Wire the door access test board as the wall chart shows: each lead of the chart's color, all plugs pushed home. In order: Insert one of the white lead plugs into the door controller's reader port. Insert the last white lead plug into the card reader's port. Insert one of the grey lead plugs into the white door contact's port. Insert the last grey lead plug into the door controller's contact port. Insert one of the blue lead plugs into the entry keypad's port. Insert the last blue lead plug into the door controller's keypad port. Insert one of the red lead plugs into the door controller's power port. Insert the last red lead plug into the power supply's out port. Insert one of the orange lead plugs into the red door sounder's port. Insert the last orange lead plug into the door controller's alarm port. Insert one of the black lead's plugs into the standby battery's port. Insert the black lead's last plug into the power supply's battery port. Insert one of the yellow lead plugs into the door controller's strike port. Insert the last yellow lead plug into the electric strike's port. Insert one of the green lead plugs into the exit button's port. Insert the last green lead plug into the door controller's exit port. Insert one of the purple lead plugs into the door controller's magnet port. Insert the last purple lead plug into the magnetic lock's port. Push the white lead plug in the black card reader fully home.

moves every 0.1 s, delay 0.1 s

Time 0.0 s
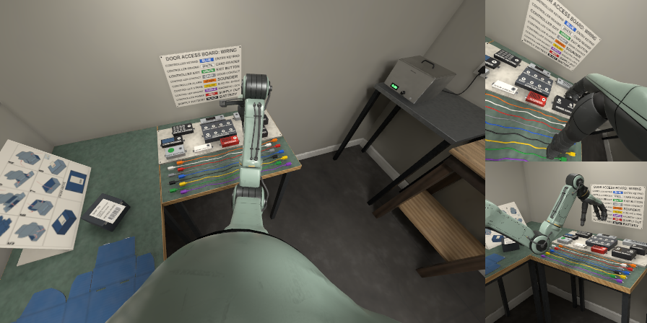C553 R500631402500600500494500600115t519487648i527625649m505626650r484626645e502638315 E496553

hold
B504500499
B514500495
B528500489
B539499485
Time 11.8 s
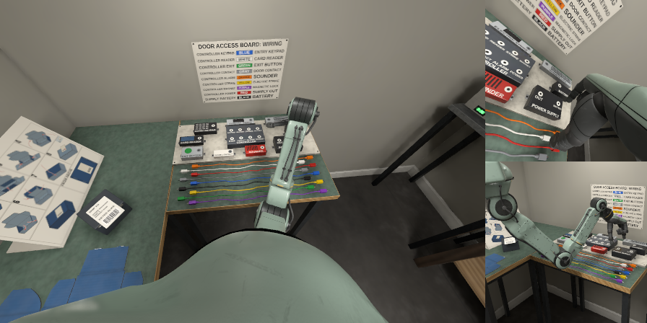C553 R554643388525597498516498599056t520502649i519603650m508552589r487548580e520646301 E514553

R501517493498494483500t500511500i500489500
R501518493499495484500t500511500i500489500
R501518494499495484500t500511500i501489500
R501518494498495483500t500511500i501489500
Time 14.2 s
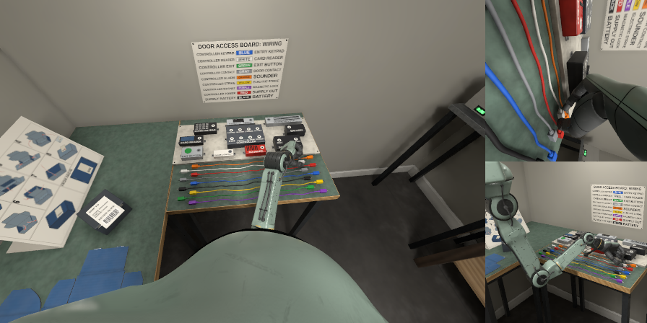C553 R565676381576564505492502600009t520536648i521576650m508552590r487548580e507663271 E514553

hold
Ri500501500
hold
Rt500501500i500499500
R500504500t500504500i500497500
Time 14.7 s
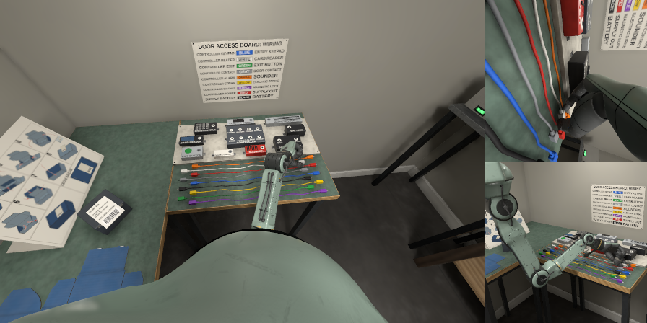C553 R565676382577564505492502600009t520536648i521575650m508552590r487548580e507663270 E514553

R500505500
Rt500504500i501496500
R501505499t500504500i501496500
Rt500504500i501495500
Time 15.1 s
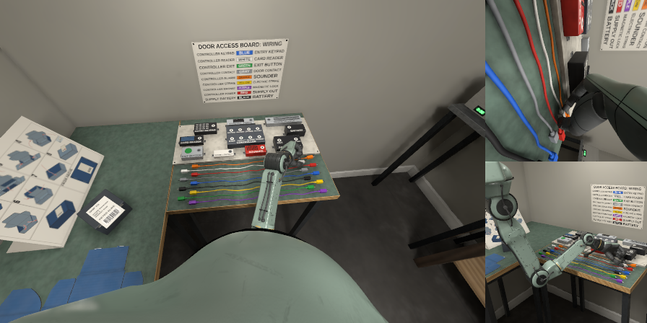C553 R565676382577564505492501600004t519539649i521574650m508552590r487548580e507663271 E514553

Rt500504500i501494500
Rt500505500i501493500
R501504498t500505499i501493498m500500499
R501499498t501513496i502485495m500500497r500500497
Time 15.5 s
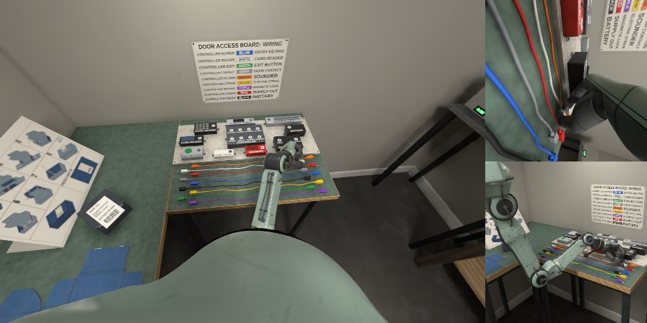C553 R565676382577564506492501600001t519542649i521572652m508552590r487548580e507663270 E514553

R502493499t502521493i504477492m500499496r500500496
R501487500t503522493i504477492m500500496
R500487500m500500496r500500497
R500491500m500500496r500500497
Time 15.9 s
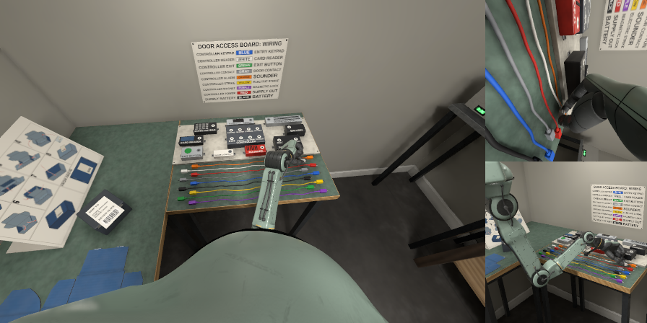C553 R565673381576564505492502600000t519543649i521570651m508552585r487549576e507663272 E514553

R500495500m500500496r500500497
Rm500500496r500500497
Rm500500496r500501497
hold
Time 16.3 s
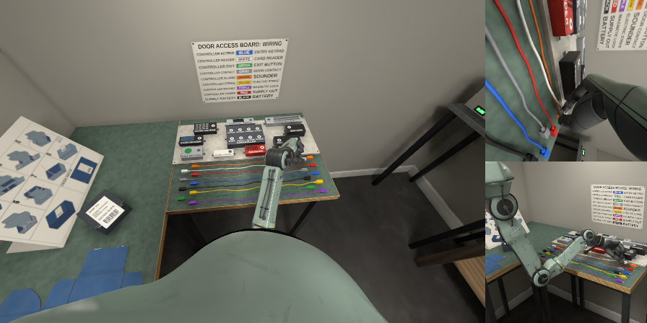C553 R565671381576564505492502600000t519543649i521570651m508552580r487549572e507663272 E514553

Rm500501497r500501497
R500498500
R500486500500500501500
R499473501500500502500m500501498r500501498
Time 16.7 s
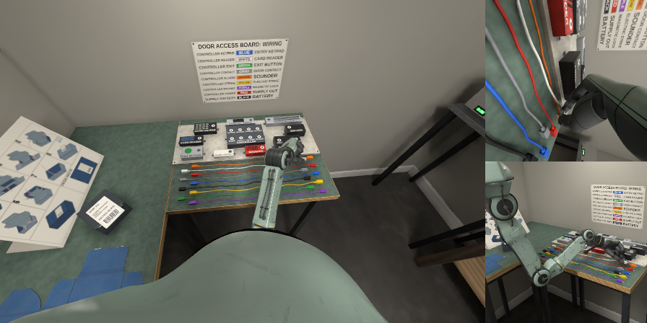C553 R565670381576565505492503600000t519543649i521570651m508553577r487550569e507662273 E514553

R496468504499501508500
R492470507499501515500
R485477512499500518500
R479485517498500518500
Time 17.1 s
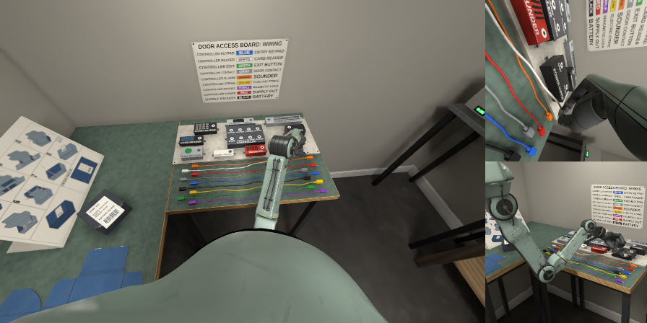C553 R562657384566575504492501600000t519543649i521570651m508554575r487551567e511658285 E514553

R476491519498500518500
R475493519498500518500
R475494518498501518500
R475495518499501518500
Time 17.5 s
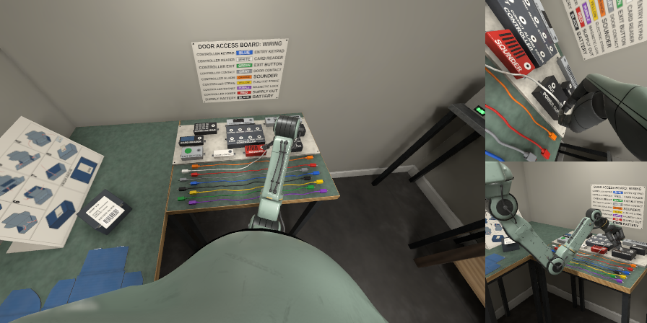C553 R552654391546589502492502600000t519543649i521570651m508554575r487551567e514652294 E514553

R476496518499500518500
R476496519499500518500
R476496519499500518500
R476496518499500518500
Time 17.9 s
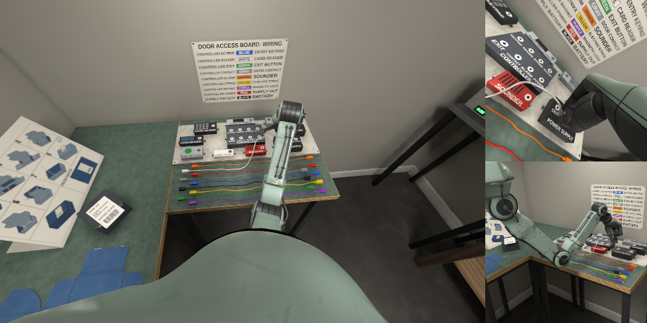C553 R539652400518598499492502600000t519543649i521570651m508554575r487551567e517644305 E514553

R477496518499500518500
R477497518499500518500
R476497519499500519500
R476497519500500518500
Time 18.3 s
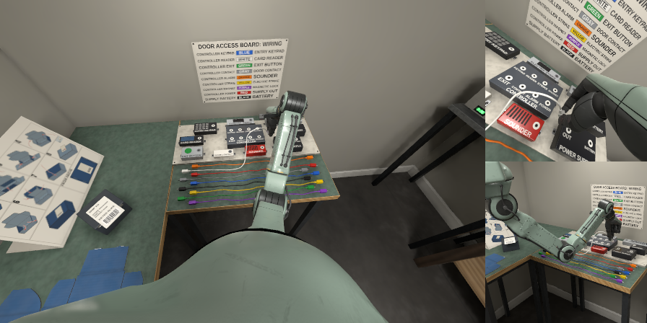C553 R527651408491600497491502600000t519543649i521570651m508554575r487551567e519638311 E514553

R476497519500501518500
R476498518499501518500
R476498518499501518500
R476500518500501518500
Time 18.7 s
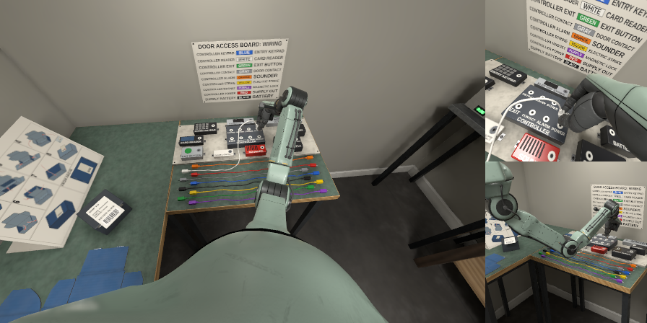C553 R515649416464593495491502600000t519543649i521570651m508554575r487551567e521633316 E514553

R476501519500500518500
R476504519500500518500
R477509518500501516500
R480515515500501512500
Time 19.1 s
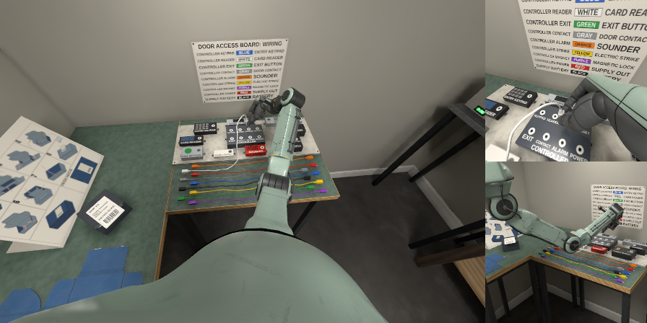C553 R503650425441580493490501600000t519543649i521570651m508554575r487551567e521629319 E514553

R487518510500501506500
R494519504
R498514501
R500506500
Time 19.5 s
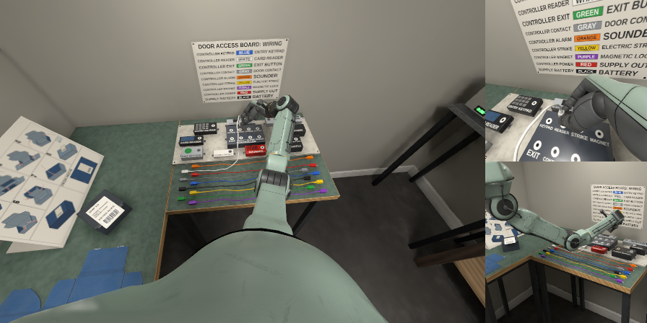C553 R498657428434575493491501600000t519543649i521570651m508554575r487551567e520629320 E514553

hold
hold
hold
R500504500499500499500t504527489i505472488r500501500
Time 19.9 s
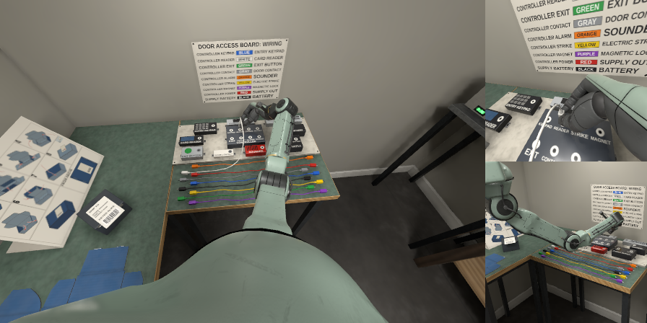C553 R498657428434575494491501600000t519543649i521570651m508554575r487551567e520629320 E514553

R499507499498500497500t504528489i505471488
R499507500
R499506500499500499500i505470487
R499505500
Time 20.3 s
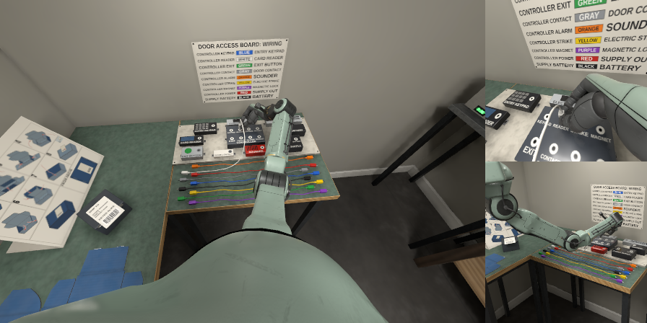C553 R497660428436577492491503600000t518544649i522570651m508554575r487552567e519629320 E514553

R500504500
R499505500
R499505500
hold
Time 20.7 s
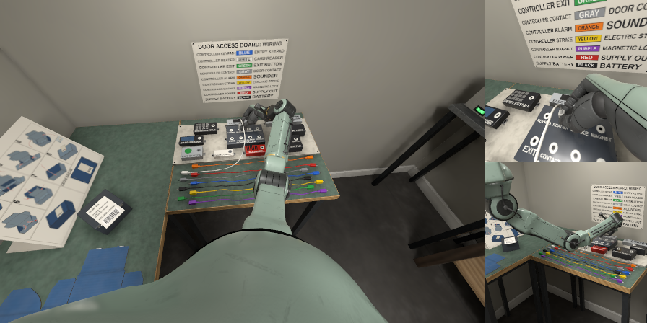C553 R497661428436577492491503600000t518544649i522570651m508554575r487552567e519629320 E514553

hold
R499506500t506529488
R498508500t506530488i506469486
R498510500
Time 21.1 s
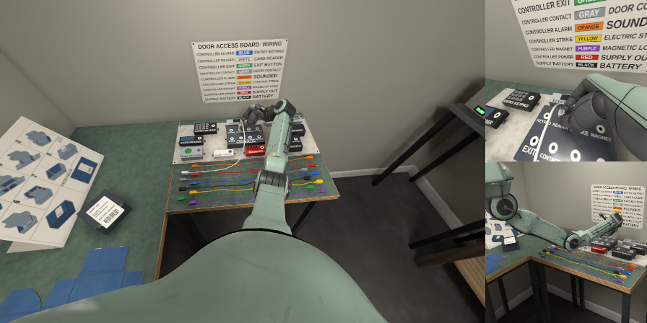C553 R497661429436577492491503600000t519544649i521570651m508554575r487552567e519629321 E514553

R498511499
R497513499
R497514499
hold
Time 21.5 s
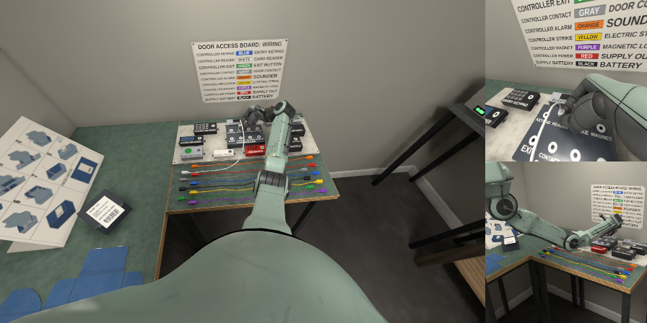C553 R497663429436577493491502600000t520543649i521569651m508554575r487552567e519629321 E514553

hold
R499506500t502524491i504476490
R500502501t500508498i501492498
R500501501t500499500i500501500
hold
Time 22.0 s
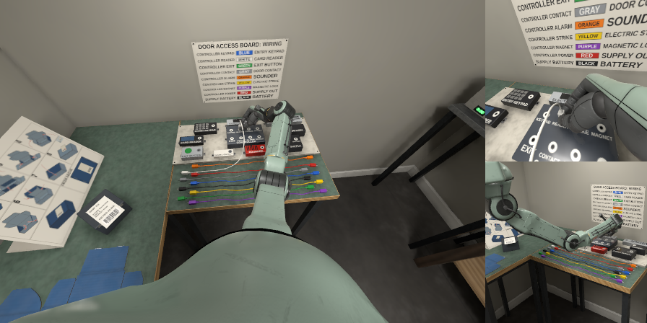C553 R497663428436577492491503600001t519542649i521570651m508554575r487552567e519629320 E514553

Rt501500500i500501500
R500501500i500501500
Rt500498499i499503499
R501499500t500495499i499506499m500498503r500499504
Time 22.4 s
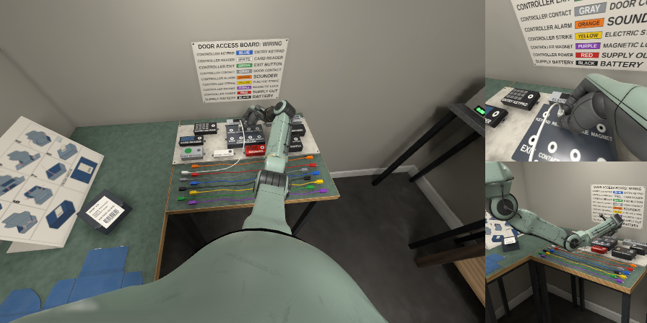C553 R498663428437577492491503600004t520540649i521572651m508554575r487552567e519629320 E514553

R507491501t499492499i499507499m500499505r500499506
R512481501t499494500m500499510r500499506
R510471498t500498500i500502500r500499506
R504466493500501499500m500500504r500499506
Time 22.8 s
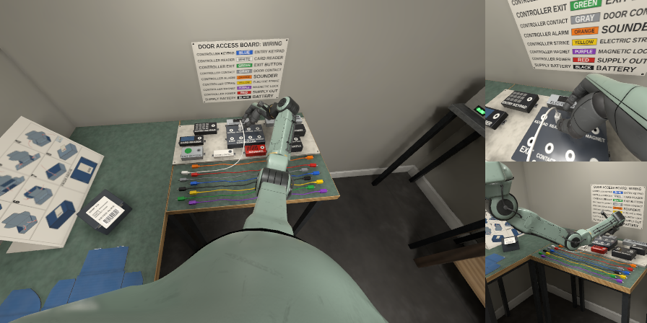C553 R501657428437577492492503600013t519533649i520579650m508552583r487550573e521628321 E514553

R490473484i500499500m500500503r500498505
R476485475500501500500t500501500
R468494470m500500503
R464499467499500500500m499500503r500500501
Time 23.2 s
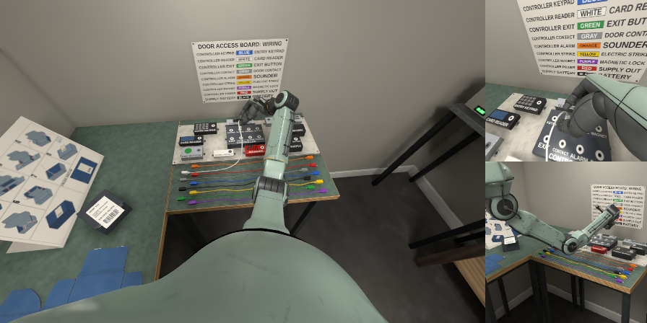C553 R493647419437578494494502600012t520535649i520578650m508552587r487548579e516636314 E514553

R462503464499500500500
R461504463499501500500
R461504463
R461504463499500500500
